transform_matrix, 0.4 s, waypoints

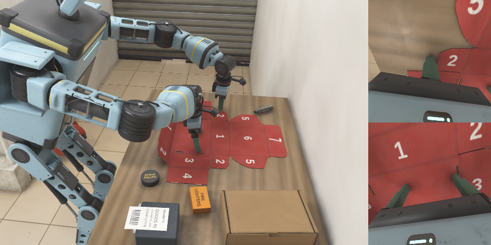R 549 -46 16, 18 0 -98, -2 -100 0, 109. L 641 209 18, -2 4 -100, -20 -98 -4, 0. Base. Camera 560 -1042 799, -6 82 -58, 100 7 1
right matrix: 0.983 -0.018 0.183 0.549 -0.018 -1.000 -0.003 -0.046 0.183 0.000 -0.983 0.016; gripper: 0.109
left matrix: 0.981 -0.195 -0.020 0.641 -0.194 -0.980 0.043 0.209 -0.028 -0.038 -0.999 0.018; gripper: 0.000
base: 0.000 0.000 0.000

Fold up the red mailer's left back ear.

right matrix: 0.985 -0.011 0.173 0.547 -0.010 -1.000 -0.005 -0.047 0.173 0.003 -0.985 -0.005; gripper: 0.110
left matrix: 0.981 -0.195 -0.023 0.642 -0.194 -0.980 0.043 0.207 -0.031 -0.038 -0.999 0.008
